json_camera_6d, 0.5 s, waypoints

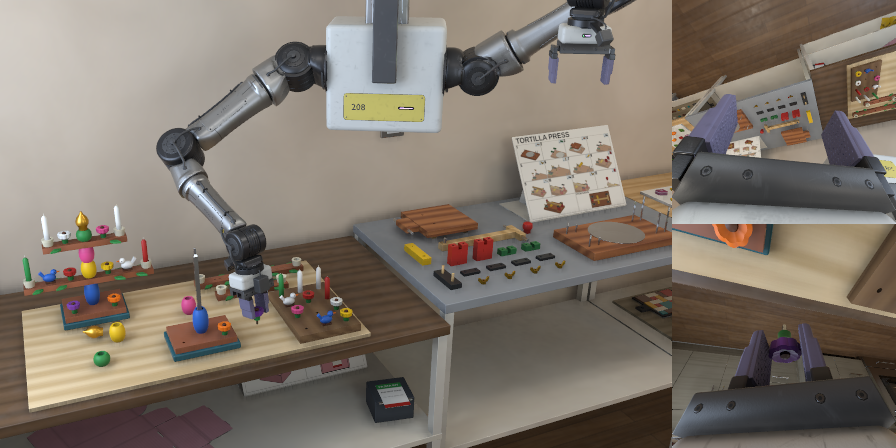R -195 207 1824, 10 95 30, 68 -29 68, 33. L 500 -303 1551, 0 92 39, -99 -4 10, 94. Base. Camera 1037, 0 -92 -39
{"right": {"position": [-0.195, 0.207, 1.824], "rotation": [-0.730, -0.142, 0.669, 0.677, -0.286, 0.678], "gripper": 0.033}, "left": {"position": [0.500, -0.303, 1.551], "rotation": [-0.111, 0.383, -0.917, -0.994, -0.042, 0.102], "gripper": 0.094}, "base": [0.000, 0.000, 0.000]}

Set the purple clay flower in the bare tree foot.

{"right": {"position": [-0.295, 0.224, 1.762], "rotation": [-0.927, -0.054, 0.372, 0.366, -0.357, 0.860], "gripper": 0.029}, "left": {"position": [0.500, -0.304, 1.551], "rotation": [-0.111, 0.384, -0.917, -0.994, -0.043, 0.102], "gripper": 0.094}, "base": [0.000, 0.000, 0.001]}
